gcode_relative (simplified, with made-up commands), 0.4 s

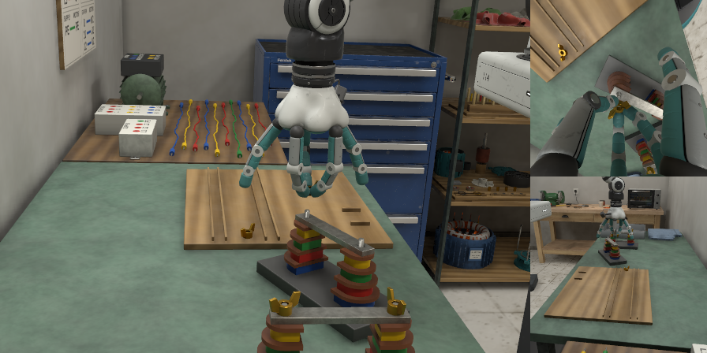R 520 191 155, -2 -1 -100, -5 100 -1, 12, tips 0 -14 146, 89 -29 145, 9 11 146, -8 11 146, -89 -29 146. Base. Camera 671 1071 451, -9 -95 -31, -100 9 4

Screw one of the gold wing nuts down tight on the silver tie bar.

G91 G1 X-0.8 Y-0.6 Z-18.3 A0.1 B0.7 C0.0 S0.0
